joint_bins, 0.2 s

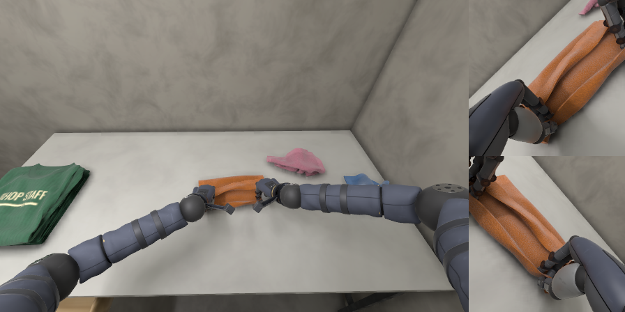R joints 66 35 -107 89 19 -34 74, 570 -105 819, 10 4 -99, 91 41 11, 0, tips 15 38 124, 24 53 127, 4 53 125, -13 48 123, -27 49 109. L joints 34 28 -65 95 5 -61 62, 545 89 820, 11 -1 -99, -99 10 -11, 2, tips 15 -36 125, 20 -51 126, 4 -53 126, -13 -47 122, -28 -49 109. Torso joints 781. Base. Head 0 45. Camera 129 0 1495, 71 0 -71, 0 -100 0

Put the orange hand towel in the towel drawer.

128 128 128 128 128 128 128 0 128 128 128 128 128 128 128 128 128 128 128 128 128 128 128 128 128 128 128 128 128 128 0 128 128 128 128 129 127 128 128 128 128 128 128 128 128 128 128 128 128 128 128 128
